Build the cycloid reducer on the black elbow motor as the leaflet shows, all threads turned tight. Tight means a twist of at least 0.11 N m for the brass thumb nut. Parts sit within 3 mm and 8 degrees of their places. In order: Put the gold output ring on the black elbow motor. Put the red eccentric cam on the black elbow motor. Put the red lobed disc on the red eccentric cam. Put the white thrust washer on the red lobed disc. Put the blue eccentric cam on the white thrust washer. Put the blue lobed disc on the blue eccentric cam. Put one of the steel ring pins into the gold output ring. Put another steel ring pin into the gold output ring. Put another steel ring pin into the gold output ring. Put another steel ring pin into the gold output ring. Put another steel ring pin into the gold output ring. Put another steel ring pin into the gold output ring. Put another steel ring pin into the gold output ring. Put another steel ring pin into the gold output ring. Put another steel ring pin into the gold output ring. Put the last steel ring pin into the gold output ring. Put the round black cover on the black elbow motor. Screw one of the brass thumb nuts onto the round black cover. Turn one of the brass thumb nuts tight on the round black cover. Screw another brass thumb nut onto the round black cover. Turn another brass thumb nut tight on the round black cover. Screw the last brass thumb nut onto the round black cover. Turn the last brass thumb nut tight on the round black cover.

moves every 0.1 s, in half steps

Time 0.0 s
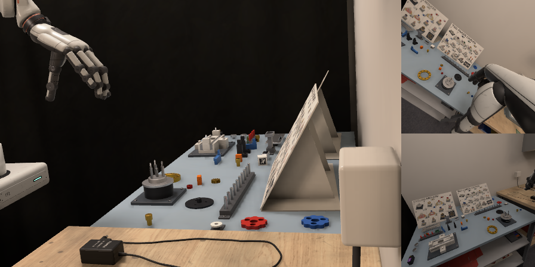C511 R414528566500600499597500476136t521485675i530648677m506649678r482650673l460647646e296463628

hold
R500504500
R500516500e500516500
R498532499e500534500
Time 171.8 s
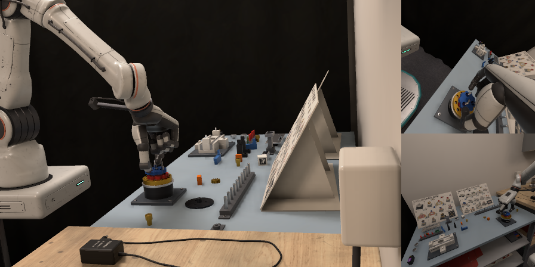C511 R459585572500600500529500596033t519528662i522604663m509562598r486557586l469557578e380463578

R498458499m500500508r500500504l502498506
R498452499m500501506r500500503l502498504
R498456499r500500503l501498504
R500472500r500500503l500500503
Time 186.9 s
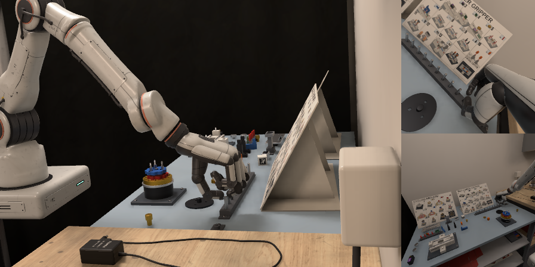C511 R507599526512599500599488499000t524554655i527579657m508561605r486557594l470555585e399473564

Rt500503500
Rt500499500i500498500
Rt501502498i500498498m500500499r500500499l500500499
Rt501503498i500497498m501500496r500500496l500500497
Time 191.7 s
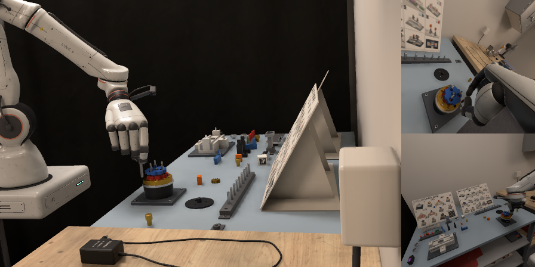C511 R451582567504599489533488406000t524554655i526577657m509564589r485561579l469559572e353460588

Rl501500501
hold
hold
R503500499503498497500
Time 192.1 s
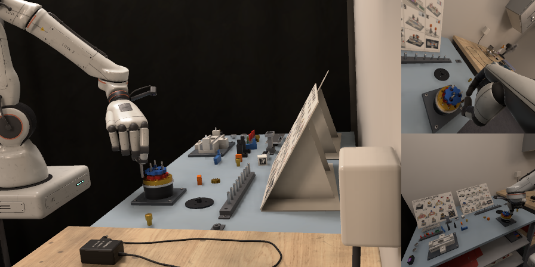C511 R452582567505599489533488407000t524554655i526577657m509564590r486561581l469559573e353460588

R506502501506498496500
R504504500504500495500t501505497
R503504499t501505498
R500504500500500500500
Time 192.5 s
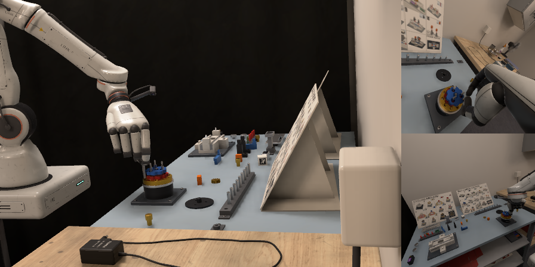C511 R453583568507599491533489406000t524554655i526577657m509564590r486561581l469559573e353460588

R500504500
R500504500
R500504500
hold
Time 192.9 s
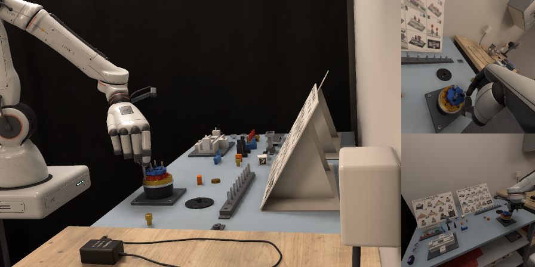C511 R453584568507599491533490406000t524554655i526577657m509564590r486561581l469559573e354459589

hold
R498500499
hold
hold
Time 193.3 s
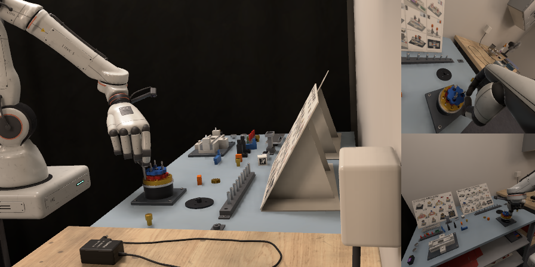C511 R453585568507599491534490406000t524554655i526577657m509564590r486561581l469559573e354459589

R501502498
R501504498
R498506499
R498506499
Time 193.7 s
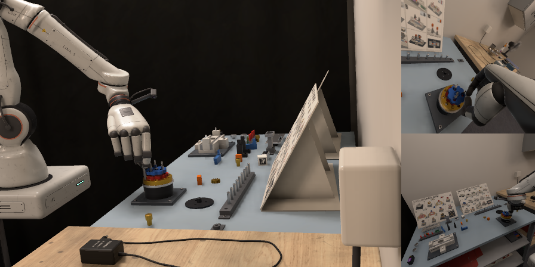C511 R453586568507599491533490406000t524554655i526577657m509564590r486561581l469559573e355459589

hold
hold
hold
Rt500502499i500498499
R498498499t500500499i500499500
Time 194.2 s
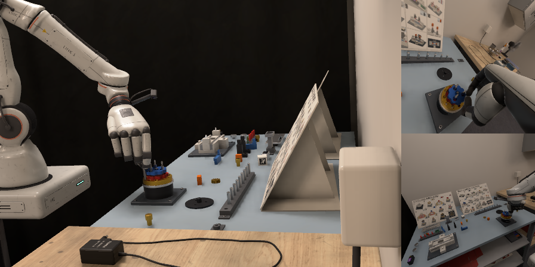C511 R453586568507599491533490406000t524554655i526577657m509564590r486561581l469559573e355459589

Rt500499500i500501500
Rt500498500i500502500
Rt500497501i499504500m500500501r500500501l500500501
Rt500495500i499506500m500500503r500500504l501498505
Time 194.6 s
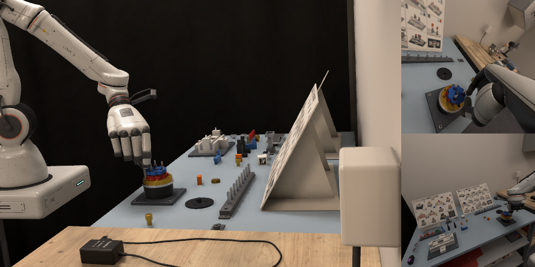C511 R453586568507599491534490406000t524552655i526580657m509564591r486561581l469559574e355459589

Rt500497500m500496507r500497508l500499505
Rm500496507r500499506l501497507
Rm500500505r500500505l500500504
Rm500500504r500500503l500500502
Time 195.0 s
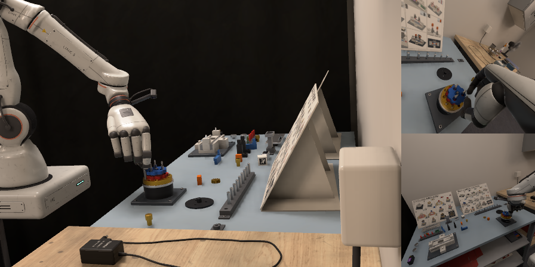C511 R453586568507599491534490406002t524549655i525584657m509561598r486560589l469557581e355459589

R501496498m500500503r500500503l500500502
R501494498m500500503
R498492499m500500503r500499502
R498490499m500500503l501499502
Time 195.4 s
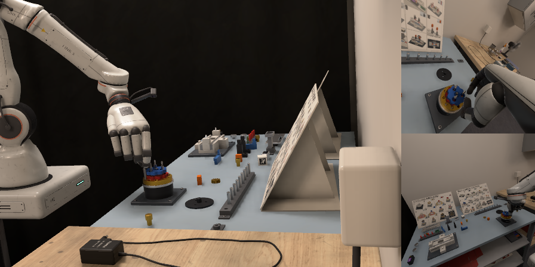C511 R453585568507599491533490406002t524549655i525584657m509560602r486559592l469557582e354459589

R498488499m500500503r500499501
R500484500m499501503r500499502
R501472498500504500500l501500501
R503454497500510500500
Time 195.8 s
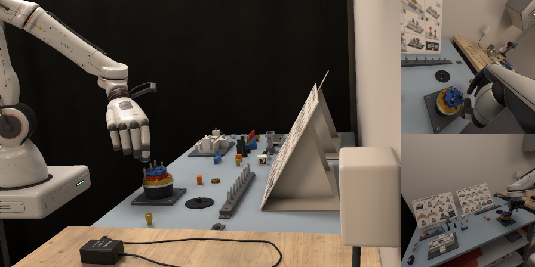C511 R453580567507599491531489406002t524549655i525584657m509561605r486557594l470556584e352460588

R521452487500522500500m500501501
R549468471499540502500
R572490459498550504500
R582510455498548504500
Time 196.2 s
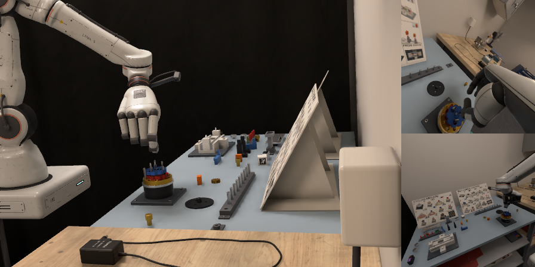C511 R464574561503599490502490401002t524549655i525585657m509561605r486557594l470556584e365460590

R584522451499544502500
R583526449498542499500
R586526447498544499500
R583524449498542499500
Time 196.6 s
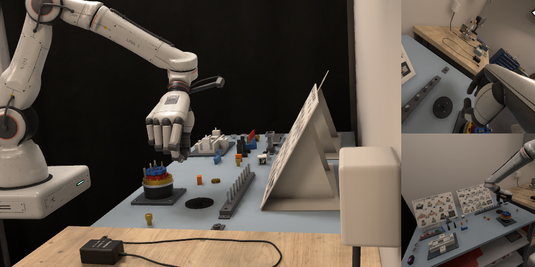C511 R483579550498599489469489406002t524549655i525584657m509561605r486557594l470556584e396468590

R582524450498540499500
R577522452498538499500
R574520453500536500500
R566522457500536500500
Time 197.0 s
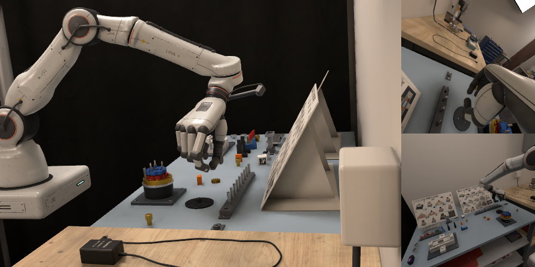C511 R500584540493599490442488419002t524549655i525585657m509561605r486557594l470556584e421485585

R557528463498534499500
R545534471499530497500
R530544480499526497500
R514548488501520498500
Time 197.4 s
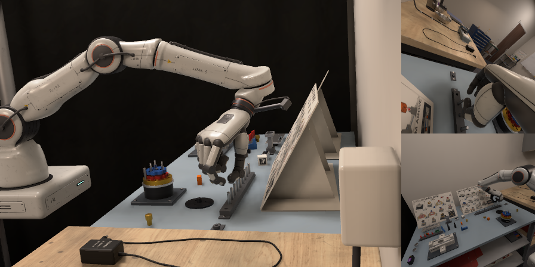C511 R509593534490599492425487435002t524549655i525584657m509561605r486557594l470556584e436506580

R503530497501510498500
hold
hold
R498498499i501500499
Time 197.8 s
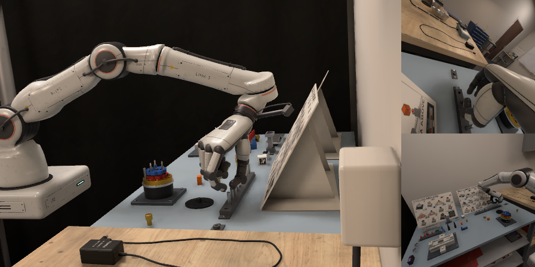C511 R509596534491599492424488436002t524549655i525584657m509561605r486557594l470556584e438509579

hold
R498506499
R498510499i499500500
R498512499
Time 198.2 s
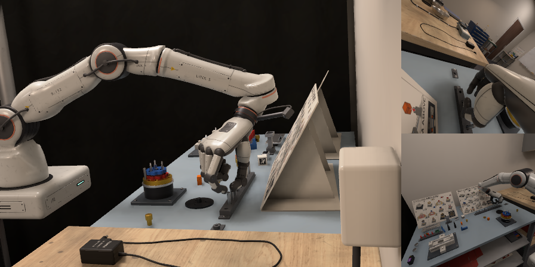C511 R509597534491599492424488436002t524549655i526585656m509562605r486557594l470556584e438510579

R498510499
hold
hold
hold
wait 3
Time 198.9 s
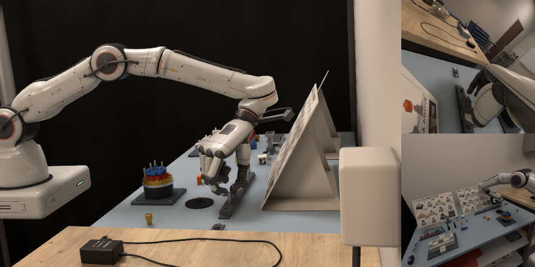C511 R509598534491599492424488436002t524549655i525585656m509562605r486557594l470556584e438511579

R496496500
hold
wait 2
Rt500503500i500497500
Rt501505500i501495500
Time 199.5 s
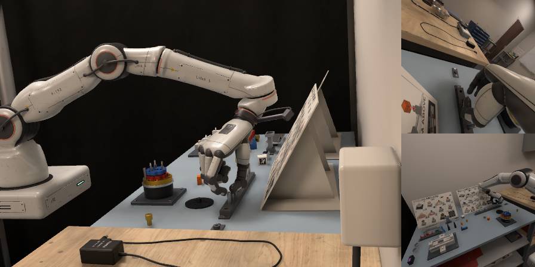C511 R509598534491599492424488436002t524550655i525584657m509562605r486557594l470556584e438510579

hold
Rt500504500i501495500m499500500
Rt500503500i501495500
Rt500503500i500495500m500501500
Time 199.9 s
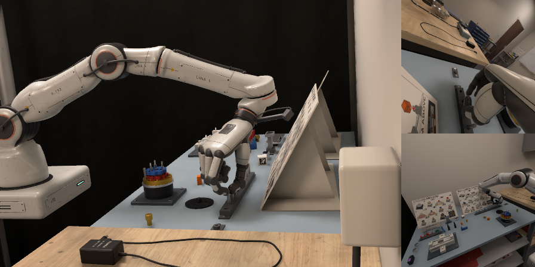C511 R509598534491599492424488436000t524555655i527579657m508561605r486557594l470556584e438510579

Rt500499500i500498500m501500500
Rt501502498i500497498m501500499r500500499l500500499
Rt501503497m500500497r500500496l500500497
R498496499t501505498i501496498m500500496l500500496
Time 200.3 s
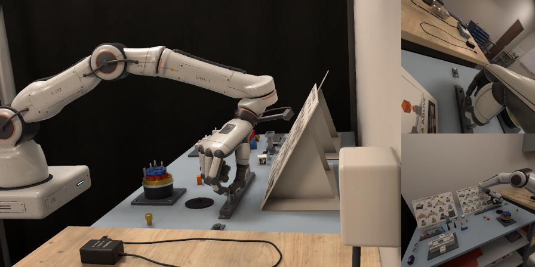C511 R509598534491599492424488436000t525554655i526577657m509562604r486557593l470556583e438510579

R498492499m500500495r500500496
R498488499t501506498i501495498m500500495r500500496l501501496
R498484499t500505498i500496498m500500496r500500496
R498480499m500500496r500501496l501501497
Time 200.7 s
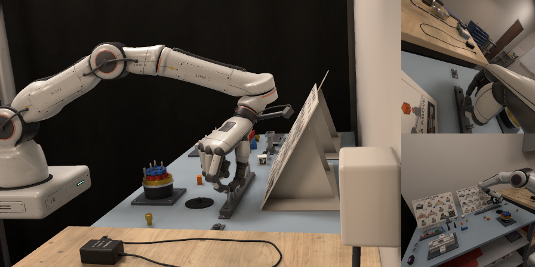C511 R509596534491599492424488436000t524555655i527578657m509562598r486557587l470557578e438509579

R498474499m500500496r500501496l500501497
R496462500500496500500m500500496r500501496l500501497
R491448505500488500500m500501496r500501496l500501497
R481440518500472500500
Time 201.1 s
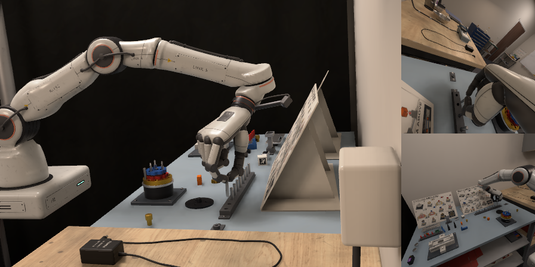C511 R508588535492599492427488433000t524555655i526578657m509562593r486558583l469558575e435504580

R467440532500460500500t501506497i501494497m500501497r499502498l500501498
R452452547498458499500t501507496i501493496m500501498r499502498
R443466556498458499500t501508496i501492496m500501498
R436472564499456502500t502509495i502491495r500502498
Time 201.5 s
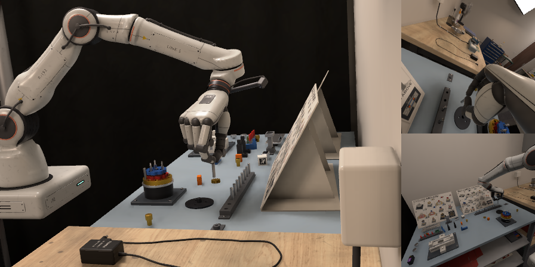C511 R500578544496599489451488413000t524555655i526578657m509564590r486560580l469559573e418482587

R430472566499456502500t502510495
R427472569499454502500
R427472569501452503500
R427472569502452501500
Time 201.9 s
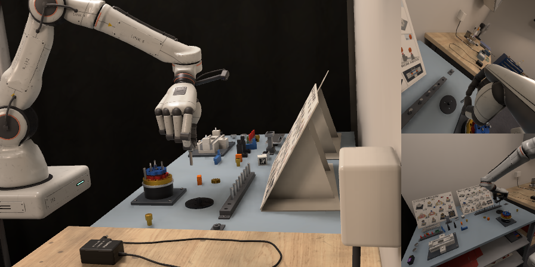C511 R485573559499599487485487402000t524555655i526577657m509564589r486561579l469559573e394467593

R428474567502454501500
R435498559499448502500
R450532546499442502500
R468554528502456501500
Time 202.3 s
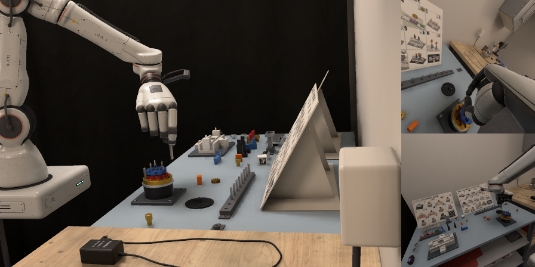C511 R472573572504599487526486404000t524555655i526577657m509564589r486561579l469559573e370460592

R486556512504482502500
R497540501
hold
Rt501509496l500500499
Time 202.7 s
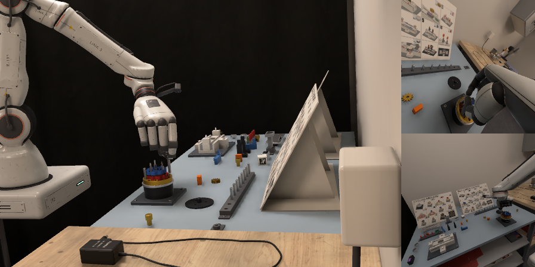C511 R470582574504599488533488407000t524555655i526577657m509564589r486561579l469559573e371460592

Rt501506497i501494497m500500499
Rt500504498i500496498
Rm500500501r499500500l501500501
hold
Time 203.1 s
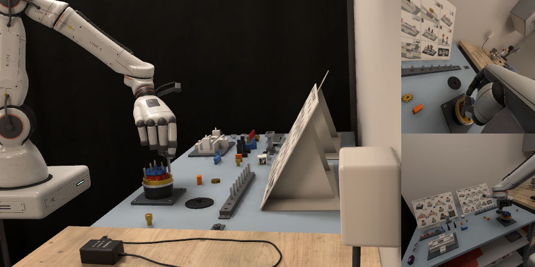C511 R470582574504599489533488406000t524555655i526578657m509564589r486561579l469559572e371460592

R501500498r500499501
hold
hold
hold
R497502497501498503500
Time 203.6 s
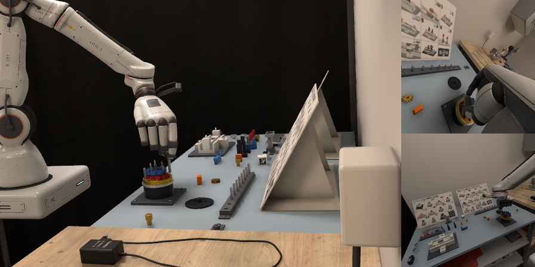C511 R470582574504599489533488406000t524555655i526578657m509564590r486561580l469559573e371460592

R496504494500498504500
R495506496501500503500
R496504498
R496504498
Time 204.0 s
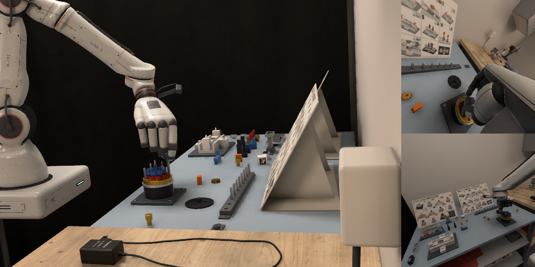C511 R470583573502599489534489407000t524555655i526578657m509564590r486561580l469559573e372460592

R496504498
R498504499
R499504497
hold
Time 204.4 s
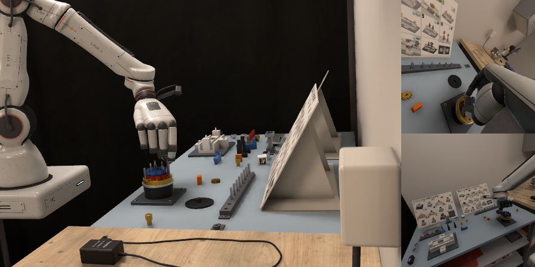C511 R470584573502599489534489407000t524555655i526578657m509564590r486561580l469559573e373461593

R498500499
hold
hold
R500502500
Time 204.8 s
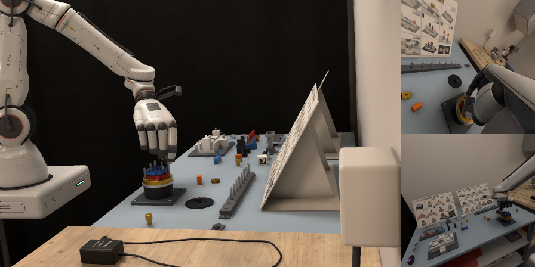C511 R470585573502599489534489407000t524555655i526578657m509564590r486561580l469559573e373461593

R500504500
R499504497
R499504497
R498502499
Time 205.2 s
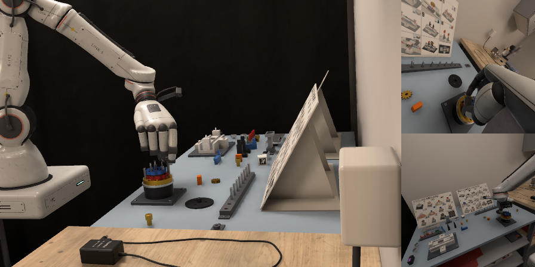C511 R470586573502599489534489407000t524555655i526578657m509564590r486561580l469559573e374461593

hold
hold
hold
Rt500502499i500498499
Rt499500500i500499500
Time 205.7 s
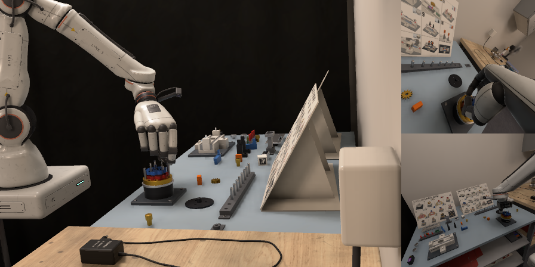C511 R470586573502599489534489407000t524555655i526578657m509564590r486561580l469559573e374461593

Rt500499500i500501500
Rt500498500i500502500
Rt501497500i500504500m500500501r500500501l500500501
Rt500495500i499506500m500501505r500498506l501498505
